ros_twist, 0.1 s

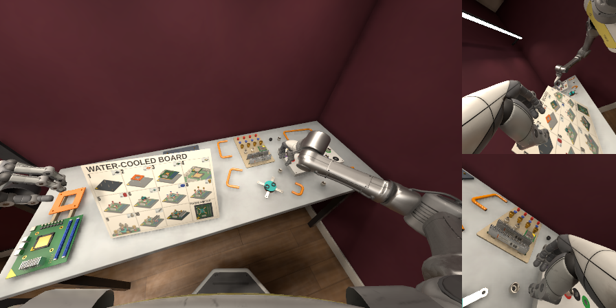R 632 -272 874, -1 0 -100, 99 17 -2, 33, tips 15 27 134, 26 76 135, 7 76 136, -11 43 71. L 328 448 1109, 23 -44 -87, -49 72 -49, 29, tips 15 -28 134, 26 -73 135, 7 -74 135, -11 -44 71. Base. Camera 132 1 1458, 68 -1 -73, -1 -100 0

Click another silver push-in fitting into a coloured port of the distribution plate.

right_twist: {linear: {x: -0.061, y: 0.045, z: -0.053}, angular: {x: -0.07, y: -0.04, z: 0.23}}
right_gripper: {position: 0.032}
right_thumb: {thumb_x: 0.000, thumb_y: 0.000, thumb_z: 0.000}
right_index: {index_x: 0.002, index_y: -0.016, index_z: 0.002}
right_middle: {middle_x: 0.000, middle_y: 0.000, middle_z: 0.000}
right_ring: {ring_x: 0.000, ring_y: 0.000, ring_z: 0.000}
left_twist: {linear: {x: 0.004, y: -0.001, z: -0.001}, angular: {x: 0.00, y: 0.00, z: 0.00}}
left_gripper: {position: 0.029}
left_thumb: {thumb_x: 0.000, thumb_y: 0.000, thumb_z: 0.000}
left_index: {index_x: 0.000, index_y: 0.000, index_z: 0.000}
left_middle: {middle_x: 0.000, middle_y: 0.000, middle_z: 0.000}
left_ring: {ring_x: 0.000, ring_y: 0.000, ring_z: 0.000}
cmd_vel: {linear: {x: 0.000, y: 0.000}, angular: {z: 0.00}}
